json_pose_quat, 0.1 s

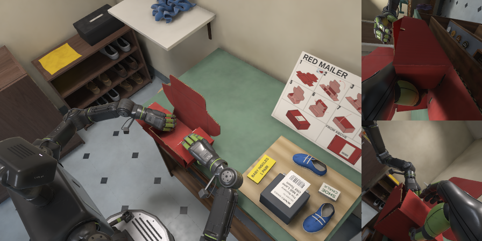R 503 -118 92, 15 71 -69, -9 71 70, 69, tips 15 2 123, 21 86 126, 4 87 125, -13 87 122, -28 89 109. L 555 84 19, 69 -14 -71, 2 98 -17, 0, tips 23 -48 120, 23 -60 126, 3 -55 124, -12 -51 121, -27 -54 109. Base. Camera 222 -609 1025, 30 54 -79, 74 -66 -17
{"right": {"position": [0.503, -0.118, 0.092], "rotation": [0.084, -0.013, 0.920, 0.382], "gripper": 0.069, "thumb": [0.015, 0.002, 0.123], "index": [0.021, 0.086, 0.126], "middle": [0.004, 0.087, 0.125], "ring": [-0.013, 0.087, 0.122], "little": [-0.028, 0.089, 0.109]}, "left": {"position": [0.555, 0.084, 0.019], "rotation": [0.372, -0.021, 0.924, -0.085], "gripper": 0.000, "thumb": [0.023, -0.048, 0.120], "index": [0.023, -0.060, 0.126], "middle": [0.003, -0.055, 0.124], "ring": [-0.012, -0.051, 0.121], "little": [-0.027, -0.054, 0.109]}, "base": [0.000, 0.000, 0.000]}

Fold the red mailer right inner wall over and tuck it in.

{"right": {"position": [0.504, -0.116, 0.089], "rotation": [0.083, -0.010, 0.925, 0.370], "gripper": 0.063, "thumb": [0.015, 0.010, 0.125], "index": [0.021, 0.085, 0.125], "middle": [0.004, 0.085, 0.126], "ring": [-0.013, 0.082, 0.122], "little": [-0.028, 0.084, 0.109]}, "left": {"position": [0.555, 0.084, 0.006], "rotation": [0.370, -0.017, 0.925, -0.083], "thumb": [0.019, -0.069, 0.108], "index": [0.020, -0.040, 0.117], "middle": [0.004, -0.047, 0.120], "ring": [-0.012, -0.047, 0.119], "little": [-0.027, -0.052, 0.109]}}
